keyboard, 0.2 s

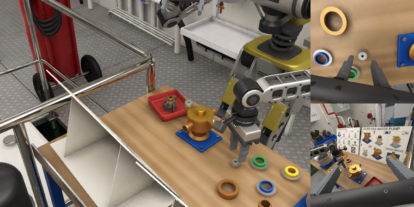R 82 438 1118, -18 29 -94, -98 1 20, 110. L 233 722 747, 0 100 0, -31 0 95, 42. Base. Camera 777, 0 59 81, 100 1 0

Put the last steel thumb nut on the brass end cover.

L> f6 q1
